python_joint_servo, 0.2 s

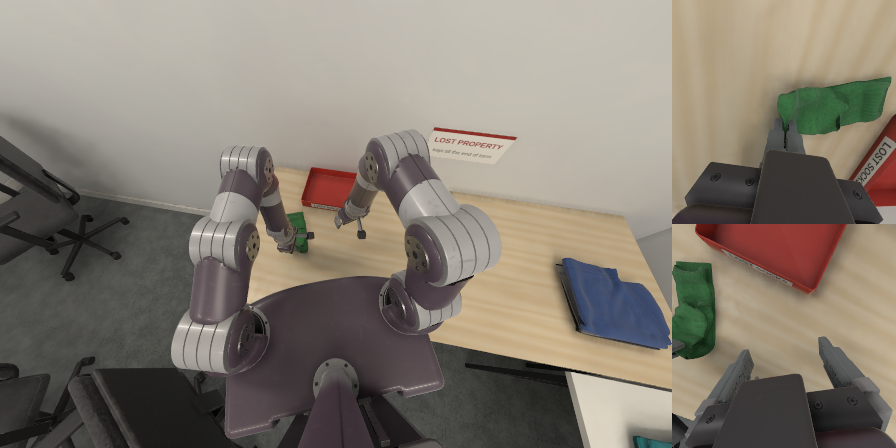R joints -8 13 65 87 40 -2 -47, 419 -143 914, 27 2 -96, 24 -97 4, 94. L joints -16 65 7 114 -4 -13 89, 390 94 819, 12 -5 -99, 93 -34 13, 7. Torso joints 808. Base. Camera 7 -12 1665, 47 -9 -88, -18 -98 0
right.servo_j([-0.138, 0.235, 1.131, 1.523, 0.705, -0.026, -0.813])
right.gripper.move(0.094)
left.servo_j([-0.271, 1.138, 0.115, 1.990, -0.070, -0.232, 1.556])
left.gripper.move(0.007)
torso.move(0.808)
base.move(0.000, 0.000, 0.000)

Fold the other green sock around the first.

right.servo_j([-0.137, 0.235, 1.132, 1.522, 0.705, -0.026, -0.813])
left.servo_j([-0.273, 1.111, 0.087, 1.970, -0.034, -0.139, 1.558])
left.gripper.move(0.006)
